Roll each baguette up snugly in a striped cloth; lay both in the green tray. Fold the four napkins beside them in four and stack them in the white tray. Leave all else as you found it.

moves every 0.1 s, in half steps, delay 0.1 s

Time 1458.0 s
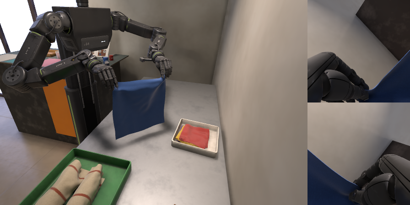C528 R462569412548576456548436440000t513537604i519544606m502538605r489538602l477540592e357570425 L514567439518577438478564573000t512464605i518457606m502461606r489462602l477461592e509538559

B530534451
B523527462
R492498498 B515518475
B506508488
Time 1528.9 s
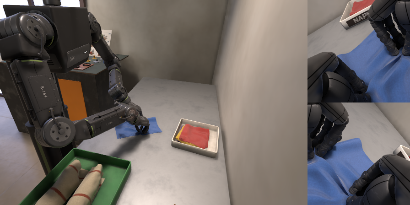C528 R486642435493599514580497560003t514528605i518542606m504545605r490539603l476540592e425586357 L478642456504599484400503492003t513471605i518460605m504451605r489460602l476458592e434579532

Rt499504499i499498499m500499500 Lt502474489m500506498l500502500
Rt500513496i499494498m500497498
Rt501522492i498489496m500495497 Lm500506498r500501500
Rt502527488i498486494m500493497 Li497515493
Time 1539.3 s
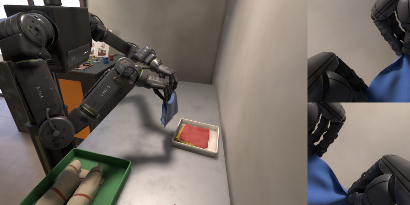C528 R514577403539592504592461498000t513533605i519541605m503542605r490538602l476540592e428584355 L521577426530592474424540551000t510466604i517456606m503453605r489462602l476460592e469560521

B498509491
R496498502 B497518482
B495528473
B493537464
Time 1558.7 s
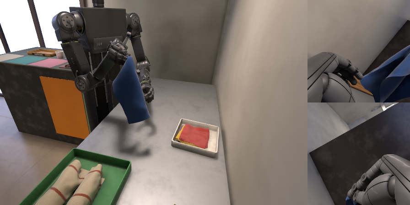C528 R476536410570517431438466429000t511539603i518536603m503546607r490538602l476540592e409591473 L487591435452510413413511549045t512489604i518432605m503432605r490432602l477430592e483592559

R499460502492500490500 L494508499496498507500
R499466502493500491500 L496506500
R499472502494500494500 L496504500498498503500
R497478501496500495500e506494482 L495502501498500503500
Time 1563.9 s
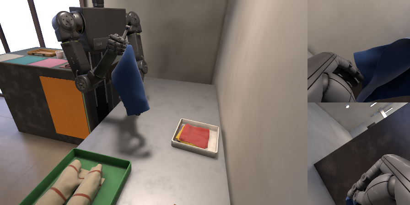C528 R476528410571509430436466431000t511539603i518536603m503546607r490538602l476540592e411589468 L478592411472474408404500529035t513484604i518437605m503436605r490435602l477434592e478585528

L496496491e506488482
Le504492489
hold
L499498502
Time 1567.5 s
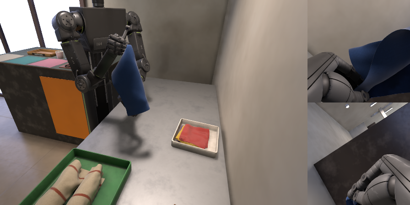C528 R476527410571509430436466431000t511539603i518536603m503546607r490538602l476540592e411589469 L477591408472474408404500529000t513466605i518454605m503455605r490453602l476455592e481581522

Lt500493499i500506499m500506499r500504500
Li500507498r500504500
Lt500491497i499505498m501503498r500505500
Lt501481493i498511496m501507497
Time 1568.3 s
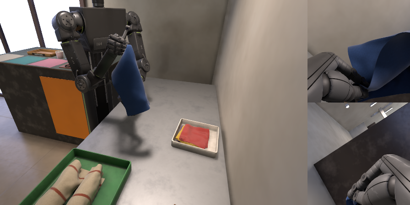C528 R476527410571509430436466431000t511539603i518536603m503546607r490538602l476540592e411589469 L477591408472474408404500529000t513462605i521456606m502461605r490461602l477461592e481581522

Li497518492
hold
Lt504474487
hold
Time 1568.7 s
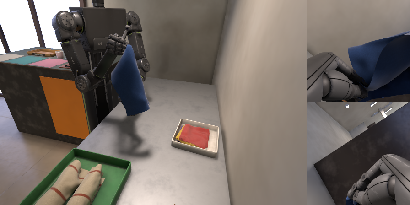C528 R476527410571509430436466431000t511539603i518536603m503546607r490538602l476540592e411589469 L477591408472474408404500529000t513461605i520456606m502461605r490462602l477461592e481581522

hold
hold
hold
hold
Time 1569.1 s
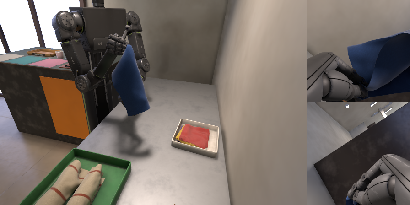C528 R476527410571509430436466431000t511539603i518536603m503546607r490538602l476540592e411589469 L477591408472474408404500529000t513461605i520456606m502461605r490462602l477461592e481581522

hold
hold
R499500502 L500496504501500498500
R496502502 L503494506500498496500e513498501
R495504501502498501500 L506492510502498492500e520498505
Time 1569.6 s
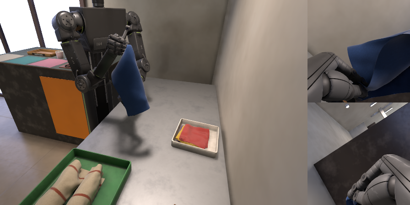C528 R476528410571509430436466431000t511539603i518536603m503546607r490538602l476540592e411589469 L477591408472474408404500529000t513461605i520456606m502461605r490462602l477461592e481581522

R491506499 L508488514504498486500e526498511
R489510498502496501500 L510484518506496482500e527502518
R488512497502494501500 L513478522508496479500e527504525
R484514495503494502500 L514476527511494474500e528506531
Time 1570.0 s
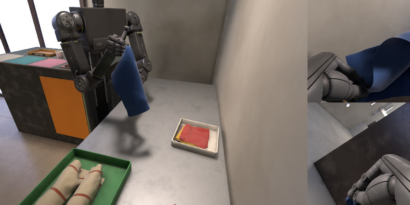C528 R475529409572510431437466430000t511539603i518536603m503546607r490538602l476540592e410589468 L478589409471478407404506528000t513461605i520456606m502461605r490462602l477461592e485581524

R482516494503492502500 L515472530510494471500e530506536
R482518494503492502500 L517472531512494468500
R482520494503492502500 L517470531510494467500
R482518494503492502500 L517470531510494467500
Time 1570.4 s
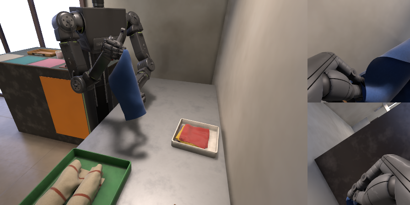C528 R473532408574512434440467427000t511539603i518536603m503546607r490538602l476540592e405590468 L481586413472489405405519525000t513461605i520456606m502461605r490462602l477461592e490582530

R481518493503492502500 L517468531510494467500
R481518493503494502500 L517470531512494468500
R481518493503494502500 L517470531512494468500
R481518493503492502500e459500483 L517470531512494468500
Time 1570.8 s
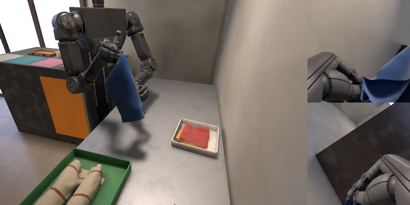C528 R470535407577514438444468423000t511539603i518536603m503546607r490538602l476540592e399591468 L484581418475501403410535524000t513461605i520456606m502461605r490462602l477461592e494583536

R482520494505492503500e453498477 L518468529510494467500
R482524494505490503500e452496479 L517466526510496467500
R484526495503490502500e453498489 L517464526510498467500
R485528498503490502500 L516460524510500467500
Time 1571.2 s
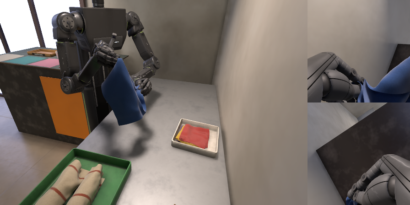C528 R467539406580516442448469420000t511539603i518536603m503546607r490538602l476540592e392591465 L487577423479513403417550524000t513460604i520456606m502461605r490462602l477461592e499582541

R487530499503490502500 L517456522510502467500
R487532502503488502500 L517454519510504467500
R488536500503488502500 L515452518509506466500
R487538502502488504500 L513452517509506466500
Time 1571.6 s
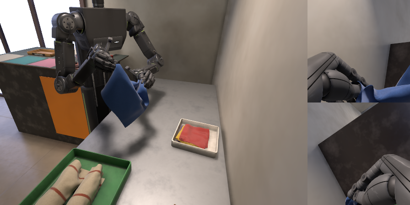C528 R465544405583518448454470416000t511539603i518536603m503546607r490538602l476540592e384591465 L490570426482523404428564528000t512460604i520456606m502461605r490462602l477461592e507579545

R489540503503486502500 L514450515509506466500
R489540503503486502500e447490499 L514450515510508467500
R489540503503486502500 L514450515510508467500t504475488
R489540503505486503500 L514450515510508467500
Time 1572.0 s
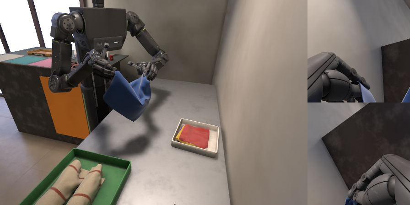C528 R464551405587520454461471413000t511539603i518536603m503546607r490538602l476540592e375591466 L493563429484531406443575534000t512460604i520456606m502461605r490462602l477461592e515572547

R489540503505486503500 L514448515510508467500
R489540503503486502500 L514448515510508467500
R489540503502488504500 L516450516510508467500
R489540503502488504500 L514450515510508467500
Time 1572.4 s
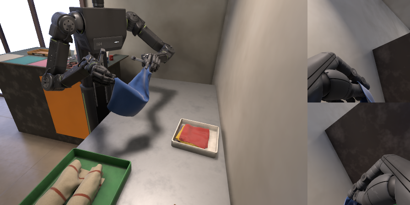C528 R462558406590523462469473409000t511539603i518536603m503546607r490538602l476540592e367589467 L495555431487540409460582542000t512459604i520455606m502461605r490462602l477461592e524561548

R490540501502488504500 L514450515509508468500
R492538502503488502500e464486498 L513454513508506470500
R492532502503488502500 L513458513509506473500
R492528502502490501500 L510464511507506476500
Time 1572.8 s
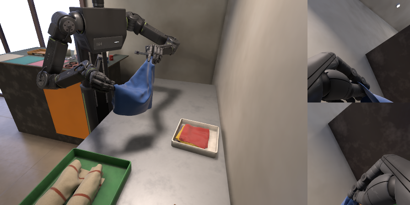C528 R461565406592525469476474407000t511539603i518536603m503546607r490538602l476540592e361587467 L498547433491547412477585548000t512459604i520455606m502461605r490462602l477461592e532550550

R494522503502492501500 L506470510507504481500
R494516503502494501500 L505478508505504484500
R496510502 L503484506
L501490505501502494500
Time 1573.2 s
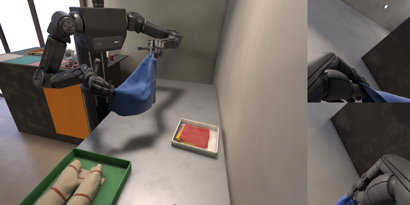C528 R460569406593526474481475405000t511539603i518536603m503546607r490538602l476540592e357585467 L500542435495551414489585551000t512459604i520455606m502461605r490462602l477461592e535541551

hold
R499500502 L499498502
hold
hold
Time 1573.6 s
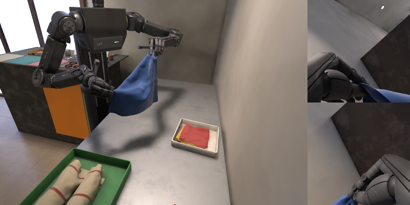C528 R460570406593526475481475405000t511539603i518536603m503546607r490538602l476540592e356585467 L500541435496552415492585552000t512459604i520455606m502460605r490462602l477461592e536539551

hold
hold
hold
hold
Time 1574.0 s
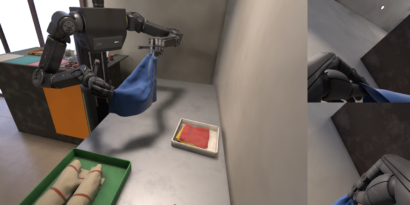C528 R460570406593526475481475405000t511539603i518536603m503546607r490538602l476540592e356585467 L500541435496552415492585552000t512459604i520455606m502460605r490462602l477461592e536539551

hold
hold
R499500502
R500502504t504510495i499498498m500496496r499505501l498505501
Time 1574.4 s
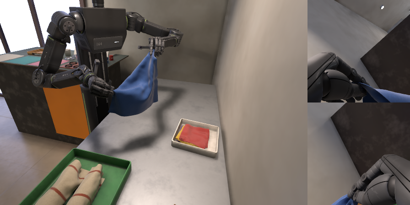C528 R460570406593526475481475405000t511539603i518536603m503546607r490538602l476540592e356585467 L500541435496552415492585552000t512459604i520455606m502460605r490462602l477461592e536539551

R500504504t502491501i500513503m500509499r499515501l497516502
R501506505t502476502i501526502m500519499r499525500l499524500
R503508506t503472503i500526502m500516499r500518499l502522499
R504510509t501481501i499518500m500511499r501509499l503512498
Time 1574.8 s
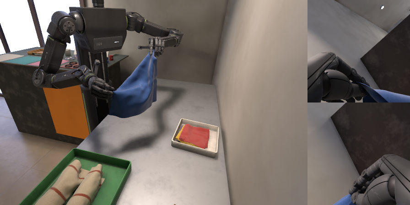C528 R460571406593526475481475405008t511531603i518548606m503555606r489553603l474555594e357585468 L500541435496552415492585552000t512459604i520455606m502460605r490462602l477461592e536539551

R504512509500498500500r501506499l502505499
R504516509501496498500t500498500
R500522507502492497500
R497528505503490495500
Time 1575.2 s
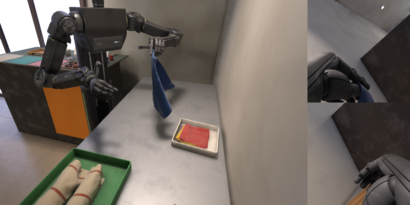C528 R461573408594526476482475405041t512513605i517566606m503566605r490565602l477567592e357586470 L500541435496552415492585552000t512459604i520455606m502460605r490462602l477461592e536539551

R492534505504486493500
R488540505504482493500
R486544504507478492500
R489546503508476491500
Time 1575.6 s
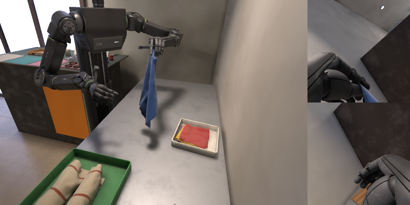C528 R460578409596523483488478403041t513513605i517566606m503566605r490566602l477567592e355585472 L500541435496552415492585552000t512459604i520455606m502460605r490462602l477461592e536539551

R492546505508474491500
R499544506508472491500
R507542509507472492500
R513540510508470495500
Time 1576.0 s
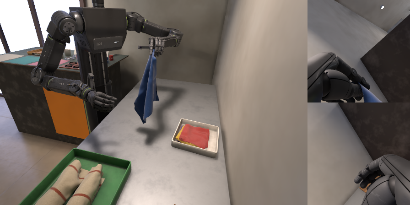C528 R459586410598518499502482402041t513513605i517566606m503566605r490566602l477567592e352584471 L500541435496552415492585552000t512459604i520455606m502460605r490462602l477461592e536539551

R520536514508470495500
R524534514506468497500
R528532516508468495500
R529532517506468497500
